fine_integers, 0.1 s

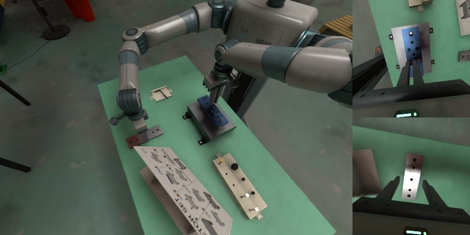R 700 -171 49, 0 0 -100, -35 -94 0, 78. L 385 4 153, 0 0 -100, 93 -36 0, 10. Base. Camera 843 190 741, -39 -37 -84, -67 74 -1
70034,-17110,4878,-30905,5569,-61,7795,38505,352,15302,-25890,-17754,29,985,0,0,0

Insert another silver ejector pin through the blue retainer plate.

70047,-17115,4881,-30914,5571,-62,7795,38519,462,13227,-25898,-17768,27,44,5,18,1
